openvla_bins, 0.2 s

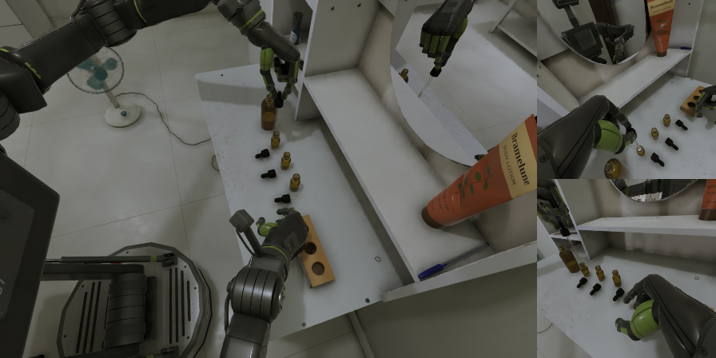R 8 83 579, -34 -13 93, 89 -38 27, 17, tips 15 24 124, 15 69 125, 6 43 74, -10 40 66, -22 39 60. L 23 -191 585, -1 79 61, -100 -4 3, 0, tips 15 -37 124, 16 -58 125, 6 -43 73, -10 -41 65, -21 -39 58. Base. Camera 594, 4 -51 -86

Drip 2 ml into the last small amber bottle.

128 128 128 128 128 128 46 128 128 128 128 128 128 128 128 128 128 128 128 128 128 128 129 130 133 128 127 129 0 128 128 128 128 128 128 128 128 128 128 128 128 128 128 128 128 128 128
